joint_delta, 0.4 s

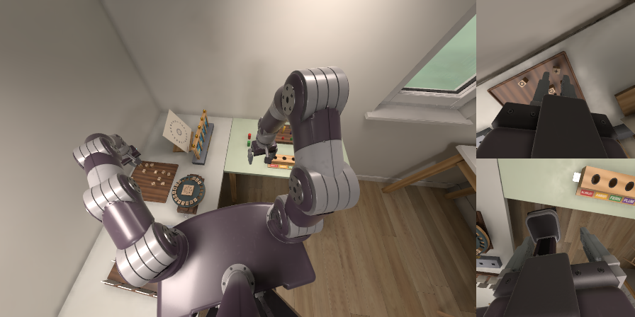R joints 4 6 36 112 0 25 -4, 358 -207 1009, 0 0 -100, 0 -100 0, 94. L joints 26 72 8 54 -3 36 10, 572 442 866, 14 10 -99, 56 -83 0, 26. Torso joints 788. Base. Camera 10 -14 1649, 50 -12 -86, -23 -97 0

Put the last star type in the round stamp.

R500501500500499501501500 L499504499496496498511500 B500500500
